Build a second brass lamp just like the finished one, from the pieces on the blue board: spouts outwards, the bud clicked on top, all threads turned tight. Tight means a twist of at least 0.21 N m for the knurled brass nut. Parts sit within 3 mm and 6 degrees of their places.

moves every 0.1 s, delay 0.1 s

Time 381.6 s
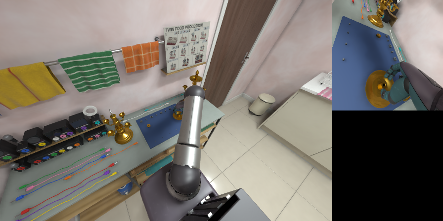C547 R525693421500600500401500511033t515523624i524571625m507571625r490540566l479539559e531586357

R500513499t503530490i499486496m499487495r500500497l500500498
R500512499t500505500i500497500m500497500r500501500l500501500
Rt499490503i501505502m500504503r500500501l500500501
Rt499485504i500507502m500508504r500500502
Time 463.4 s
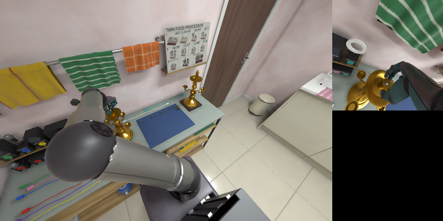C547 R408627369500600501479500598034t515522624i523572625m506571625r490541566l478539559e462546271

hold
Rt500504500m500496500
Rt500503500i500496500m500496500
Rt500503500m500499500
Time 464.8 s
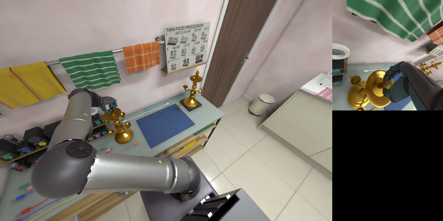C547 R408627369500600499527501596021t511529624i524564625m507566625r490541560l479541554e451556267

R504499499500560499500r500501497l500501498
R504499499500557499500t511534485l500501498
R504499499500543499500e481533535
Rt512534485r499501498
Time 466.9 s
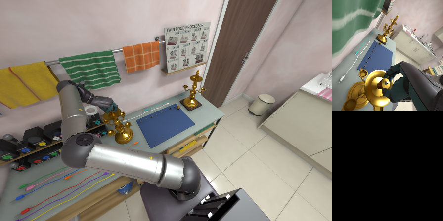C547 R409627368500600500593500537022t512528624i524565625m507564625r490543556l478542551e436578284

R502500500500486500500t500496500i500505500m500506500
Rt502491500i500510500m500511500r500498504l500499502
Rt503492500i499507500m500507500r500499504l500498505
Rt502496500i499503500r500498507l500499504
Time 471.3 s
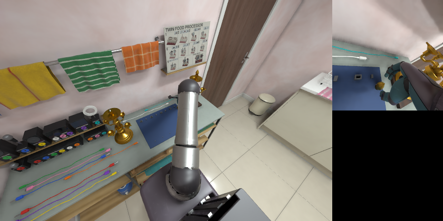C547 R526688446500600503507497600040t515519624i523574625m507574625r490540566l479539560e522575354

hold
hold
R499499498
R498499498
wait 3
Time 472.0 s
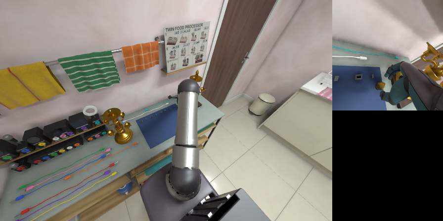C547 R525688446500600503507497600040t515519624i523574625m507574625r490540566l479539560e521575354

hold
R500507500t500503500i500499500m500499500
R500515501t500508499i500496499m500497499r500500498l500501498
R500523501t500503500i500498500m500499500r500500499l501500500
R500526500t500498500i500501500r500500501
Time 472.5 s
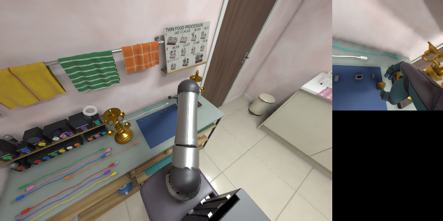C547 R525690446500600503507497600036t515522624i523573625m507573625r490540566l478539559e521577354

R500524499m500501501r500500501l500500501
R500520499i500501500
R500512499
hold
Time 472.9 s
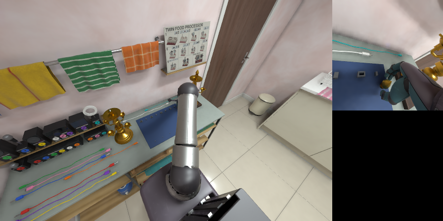C547 R525698446500600502507498600038t515520624i523573625m507573625r490540566l478539559e522583357

hold
hold
hold
Rt500505500i500496500m500495500
hold
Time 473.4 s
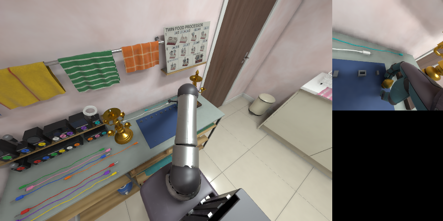C547 R525699446500600503507497600038t515520624i523573625m507573625r490540566l478539559e522583357

Ri500496500m500495500
Rt500504500i500496500m500495500
Ri500496500m500495500
Rt500503500i500496500m500495500
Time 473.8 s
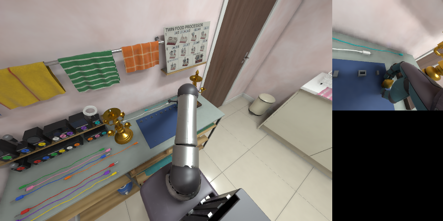C547 R525699446500600503507497600026t515526624i523568625m507566625r490540566l478539559e522583357

Rt500504500i500496500m500495500
Ri500496500m500495500
Rt500499500i500496500m500499500
Ri500495500
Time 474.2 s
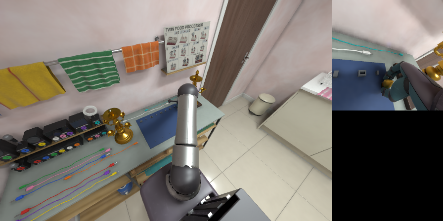C547 R525699446500600503507497600019t515528624i523563625m507562626r490540566l478539559e522583357

Ri500495500
Ri500495500
Rt500504499i500499499m500497499
Rt501509499i500499499m500496499r500500497l501500498
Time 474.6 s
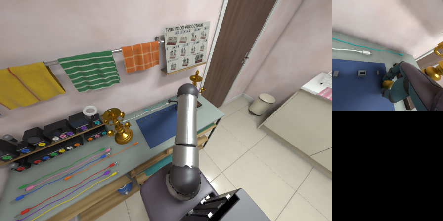C547 R525699446500600503507497600019t515526624i524559626m507562626r490540566l478539559e522583357

Rt501507499
Rt500507499i499498499r500500497l501500497
Ri499497499m499496498r500500497
Rt500507498i499496499r500500497l500500498
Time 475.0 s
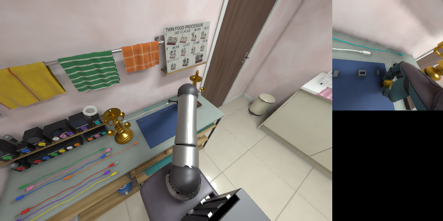C547 R525699446500600503507497600016t515529624i524559625m507561626r490540563l479539557e522583357

Rt500508498m499495498r500500497l500500498
R500499499r500500497l500501498
hold
R500496499r500501498l501501498
R500490499
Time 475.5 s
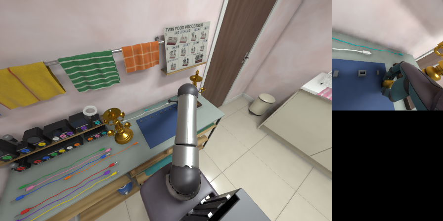C547 R525699446500600503507497600015t515530624i523559625m506561625r490540559l479540554e522583357

R498479498
R494467495500499500500i499496499r499501498l500501499
R483459488500497500500
R469457479500495499500t500508498i499495499m500495498l499501499
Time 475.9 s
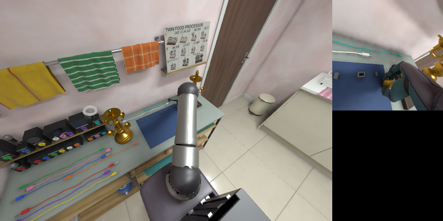C547 R524693446500600503507497600015t515530624i523559625m506561625r490541557l479541552e521577355

R456458471500493499500t500510498m500494498r500501499
R448460466500492499500t500511497i499494498l500500499
R446462463500492500500r500501499
R445463462500491500500
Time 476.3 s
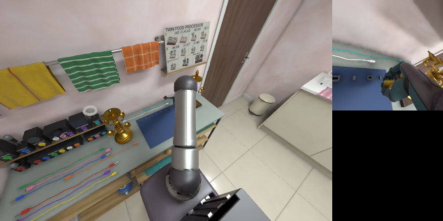C547 R514682439501600503501497600015t515530624i523559626m506560625r490542556l478542551e516567349

R445463462500491500500m500494497
R444463462500491500500
R444463463500491500500
R444463463500491500500
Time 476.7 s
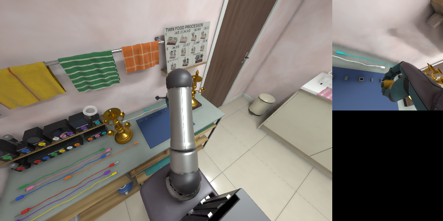C547 R497671428501600503491497600014t515530624i523558625m506560625r490543556l478542551e507555339

R444463463500491500500
R444463462499491500500
R444464462499491500500
R444464462500491500500
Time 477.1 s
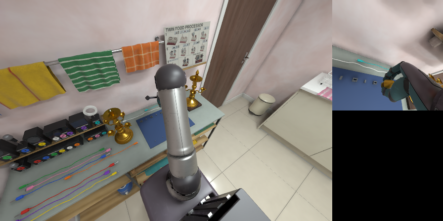C547 R480660417500600504482496598014t515530624i523558625m506560625r490543556l478542551e499546327

R445464463500491500500
R445463463500491500500
R445463463500491500500
R445463463500491500500
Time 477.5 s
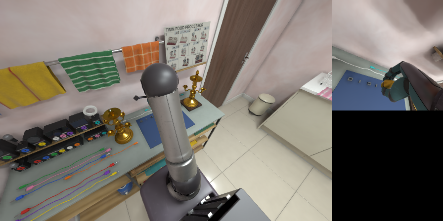C547 R463649406500600504473496596014t515530624i523558625m506560625r490543556l478542551e492540314

R445463462500491500500
R445463463500491500500
R445463463500491500500
R445463463500491500500
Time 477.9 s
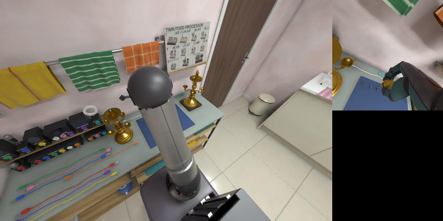C547 R446638394500600504464496593014t515530624i523558625m506560625r490543556l478542551e488536302

R445463463500491500500
R445463463500491500500
R446464463500491500500
R445463463500491500500
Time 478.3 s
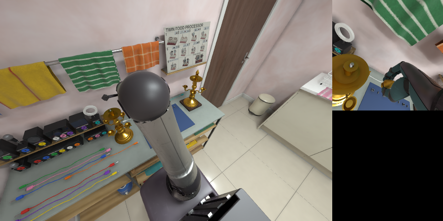C547 R429627383500600504455496589014t515530624i523558625m506560625r490543556l478542551e486534292

R449466466500491501500
R455472469500492500500
R466485476500494500500
R479499484500496500500
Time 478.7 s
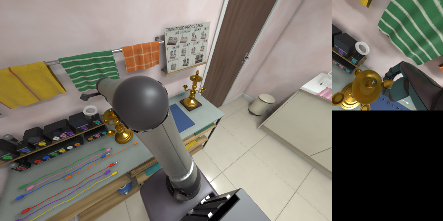C547 R411616371499600504446496584014t515530624i523558625m506560625r490543556l478542551e485533287

R490508492
hold
hold
R501501499
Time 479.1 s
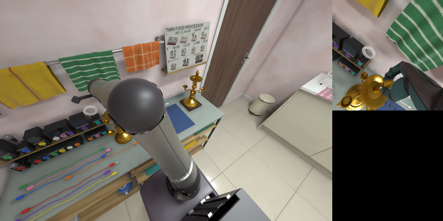C547 R407617369500600504444496583014t515530624i523558625m506560625r490543556l478542551e484534287

hold
hold
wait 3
R503499500
R504499500
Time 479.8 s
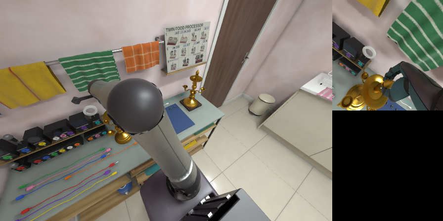C547 R407618368499600504444496583014t515530624i523558625m506560625r490543556l478542551e484534287

hold
hold
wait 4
R502502499
R502504499
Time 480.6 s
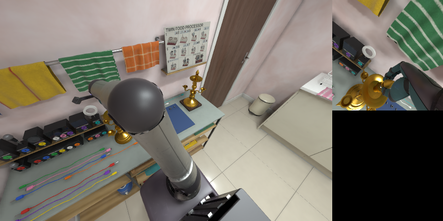C547 R407618369499600504444496583014t515530624i523558625m506560625r490543556l478542551e484534287

R502506499
R501506500
R501505500
hold
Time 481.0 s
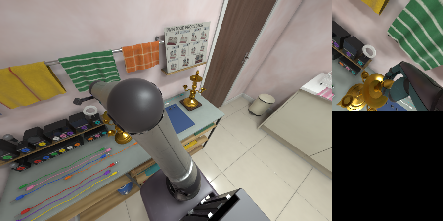C547 R407620368499600504444496583014t515530624i523558625m506560625r490543556l478542551e483534287

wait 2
R502499499
hold
R502498499
R502494500
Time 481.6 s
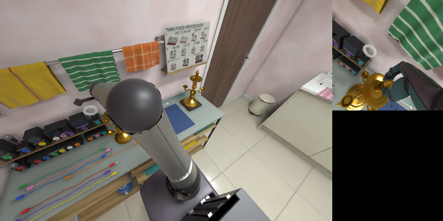C547 R407621368499600504444496583014t515530624i523558625m506560625r490543556l478542551e483534287

R501491500
R501491500
hold
hold
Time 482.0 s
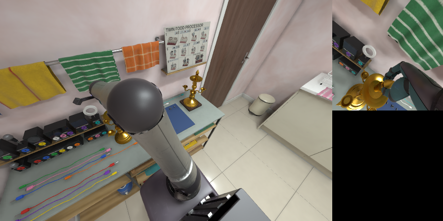C547 R407619368499600504444496583014t514530624i523558625m506560625r490543556l478542551e484534287

hold
hold
Rt502515496i499492497m500492497r500500501
Rt504531487i498485493m499484492r500500502l501500501
Rt507545475i496476488m499477487
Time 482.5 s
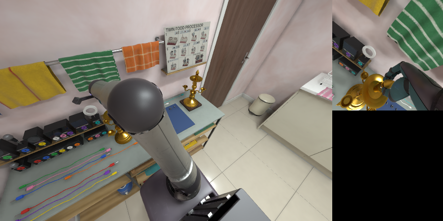C547 R407618369499600504444496583014t515530624i523558625m506560625r490543556l478542551e484534287

Rt507547472i495476487m499476485r499500500
Ri495475487m499475485r500500499
Rt507544473l500500499
Rt507544474
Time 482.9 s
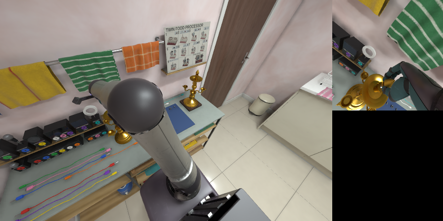C547 R407618369499600504444496583010t515533623i524557625m506560625r490543557l478542552e484534287

Rm498474484r500501499
hold
R502499499502500500500
R502499499503500500500
R501502499503500500500e495501493
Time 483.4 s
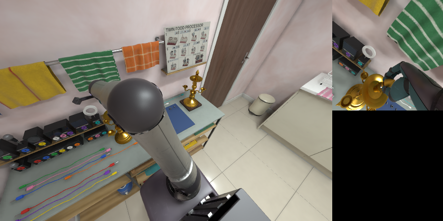C547 R407618369500600505444496583010t515533623i524557625m506560625r490543556l478542551e484534287

R502505499
R502509499
R502510500501500500500
hold
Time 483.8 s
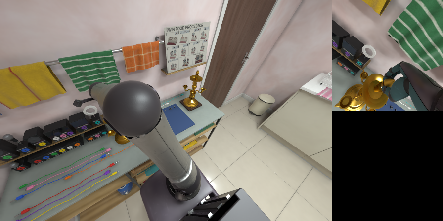C547 R407620369500600507444494583010t515533623i524557625m506560625r490543556l478542551e483534286

R501505499
hold
hold
hold
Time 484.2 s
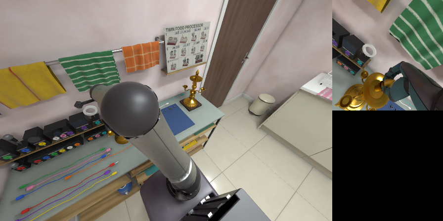C547 R407622368500600507444494583010t515533623i524557625m506560625r490543556l478542551e481535286

R501503500
R501506500
R501509500
R501512500
R501515500
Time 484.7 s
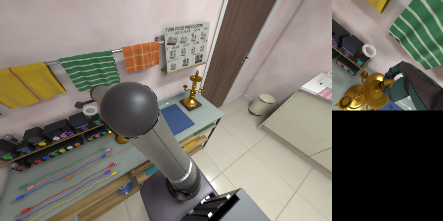C547 R407622369499600508444493582010t515533623i524557625m506560625r490543556l478542551e481535286

R501518500t507545472i495476488m498475485
hold
R500516500
R500509500
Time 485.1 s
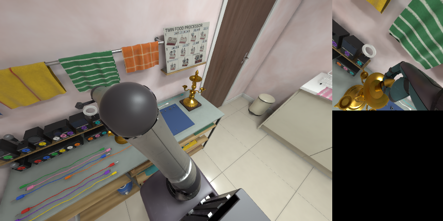C547 R407622369498600509444492582010t515533623i525557624m506560625r490543556l478542551e480535287

R500502500
R500498500
R500496500
R500495500
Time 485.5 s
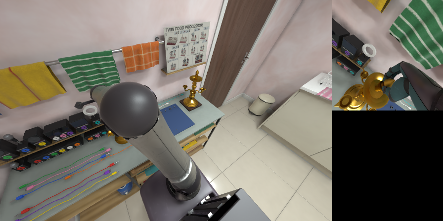C547 R407622369499600508444493583010t515533623i525556624m506560625r490543556l478542551e481535286

hold
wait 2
R500497500t505536483i495482492m499480490
Rt501513496i498494498m500493497
R501498501t501499500i501501500m501501500
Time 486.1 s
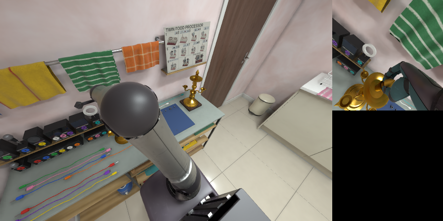C547 R407622368500600508444494582010t514533623i524557625m505560625r490543556l478542551e481535285

Rt502497500i503502500m503504500
Rt501496500i502505500m501505500
Rt501487500i501518500m501516500r500498503l500499504
Rt501486500i500516500m501513500r500499503l500499503
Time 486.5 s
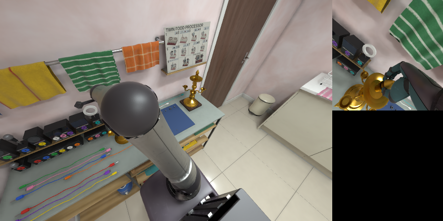C547 R407622369499600508444493582018t515528623i525560625m505563625r490543556l478542551e482535286

Rt500490501m501508500r500498506l501498506
Rt500498501i499503501r500499503l500499503
R498497497l500500503
R492493493i499500500r500500502l500500502
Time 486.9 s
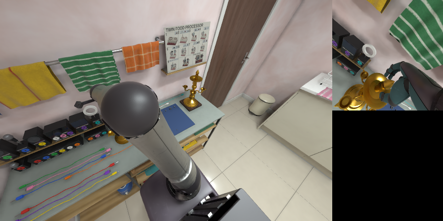C547 R407622369500600507444494582045t515516624i525575625m507575625r490541562l478539556e482535286

R487488483t500501500r500500503
R485483470r500500502
R494480458r500500502l501500501
R511479449r500500502
